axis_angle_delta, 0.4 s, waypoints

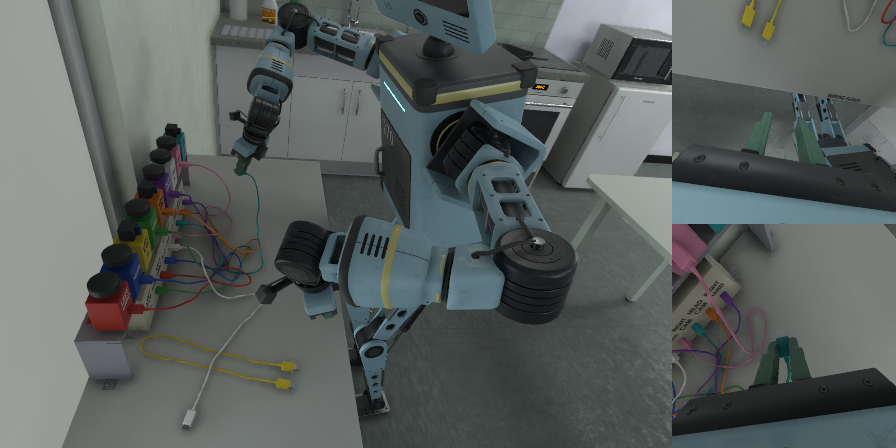R 476 -178 139, 29 -17 -94, -56 -83 -2, 15. L 316 392 199, -32 -29 -90, 4 -96 29, 34. Base. Camera 464 895 798, -21 -76 -62, -98 17 13

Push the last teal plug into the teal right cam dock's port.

right position: 7.6 -5.9 1.9; rotation: 0.00 -0.02 1.00 28.4; gripper: 0.0
left position: 0.0 0.0 0.0
base: 0.0 0.0 0.0
